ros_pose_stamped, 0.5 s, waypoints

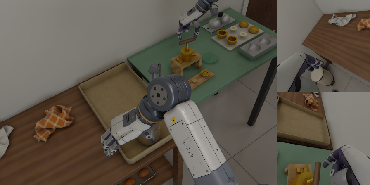R 354 -666 218, -1 0 -100, 100 -5 -1, 34, tips 15 13 124, 15 80 125, 6 44 74, -10 40 66, -21 39 60. L 638 -57 370, 0 0 -100, -100 0 0, 96, tips 15 12 123, 21 -106 124, 4 -106 125, -13 -107 122, -28 -104 102. Base. Camera 582 300 965, 3 -66 -75, -99 8 -10
right_pose: {position: {x: 0.3537, y: -0.6664, z: 0.2176}, orientation: {x: -0.723, y: -0.690, z: 0.001, w: 0.003}}
right_gripper: {position: 0.0336}
right_thumb: {thumb_x: 0.0154, thumb_y: 0.0132, thumb_z: 0.1240}
right_index: {index_x: 0.0150, index_y: 0.0799, index_z: 0.1253}
right_middle: {middle_x: 0.0063, middle_y: 0.0437, middle_z: 0.0745}
right_ring: {ring_x: -0.0098, ring_y: 0.0402, ring_z: 0.0660}
right_little: {little_x: -0.0215, little_y: 0.0390, little_z: 0.0600}
left_pose: {position: {x: 0.6384, y: -0.0573, z: 0.3705}, orientation: {x: 0.707, y: -0.707, z: 0.000, w: 0.000}}
left_gripper: {position: 0.0960}
left_thumb: {thumb_x: 0.0150, thumb_y: 0.0120, thumb_z: 0.1231}
left_index: {index_x: 0.0211, index_y: -0.1056, index_z: 0.1242}
left_middle: {middle_x: 0.0040, middle_y: -0.1062, middle_z: 0.1253}
left_ring: {ring_x: -0.0126, ring_y: -0.1069, ring_z: 0.1215}
left_little: {little_x: -0.0282, little_y: -0.1044, little_z: 0.1022}
base: {forward: 0.0000, left: 0.0000, turn_left: 0.000}

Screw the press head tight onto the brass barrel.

right_pose: {position: {x: 0.3538, y: -0.6664, z: 0.2021}, orientation: {x: -0.391, y: -0.921, z: -0.001, w: 0.002}}
right_gripper: {position: 0.0341}
right_thumb: {thumb_x: 0.0156, thumb_y: 0.0138, thumb_z: 0.1239}
right_index: {index_x: 0.0147, index_y: 0.0800, index_z: 0.1252}
right_middle: {middle_x: 0.0063, middle_y: 0.0437, middle_z: 0.0748}
right_ring: {ring_x: -0.0099, ring_y: 0.0406, ring_z: 0.0662}
right_little: {little_x: -0.0212, little_y: 0.0394, little_z: 0.0598}
left_pose: {position: {x: 0.6382, y: -0.0572, z: 0.3706}, orientation: {x: 0.707, y: -0.707, z: 0.000, w: 0.000}}
base: {forward: 0.0005, left: 0.0003, turn_left: 0.000}
